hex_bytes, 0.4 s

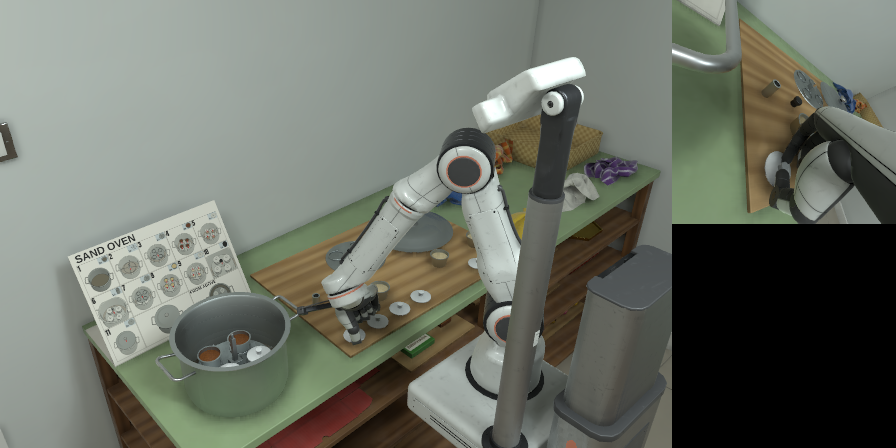R 29 1091 1258, 21 98 1, -2 0 100, 2, tips 25 48 153, 26 81 155, 9 61 97, -14 57 87, -30 57 78. Base. Camera 1110, -1 51 86, 100 2 0

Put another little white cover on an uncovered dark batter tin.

7E98077A9800800800FFF8008008007F67EF8008028117B580B8137BE7EC8197C9800800800
